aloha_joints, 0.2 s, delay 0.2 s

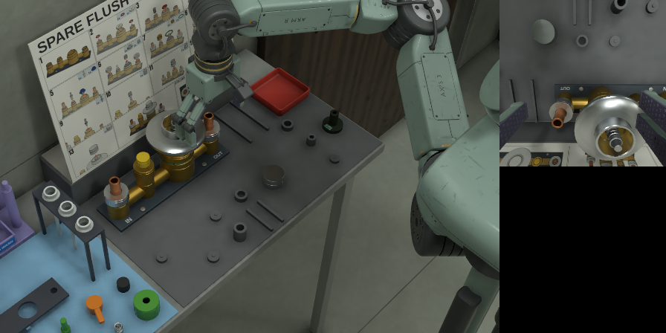R joints 43 112 -75 104 -65 98 -116, 667 113 151, 1 0 -100, -3 100 0, 118. Torso joints 569. Camera -95 815 1246, 45 -47 -76, -70 -72 4
[0.742, 1.958, -1.307, 1.807, -1.133, 1.713, -2.019, 0.98, 0.569]

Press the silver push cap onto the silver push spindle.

[0.991, 1.873, -1.272, 2.131, -1.155, 1.651, -1.965, 0.65, 0.570]
